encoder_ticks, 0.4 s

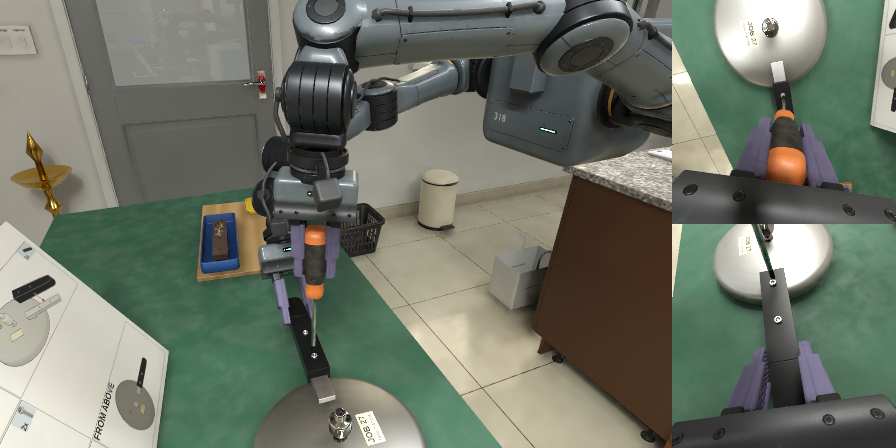R joints 81 -8 -95 26 -47 32 -130, 665 131 54, 8 70 -71, 99 -11 0, 33. L joints 114 9 -134 44 -76 43 6, 670 229 213, 5 0 -100, 90 -44 5, 30. Torso joints 393. Base. Camera 827 649 499, -36 -81 -45, -91 41 0
2964,1960,966,2342,1509,2411,565,33,3341,2149,528,2553,1180,2533,2122,30,393,0,0,2048

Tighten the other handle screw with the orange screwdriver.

2963,1957,964,2337,1512,2415,566,1,3338,2152,535,2551,1175,2528,2692,0,394,0,0,2048
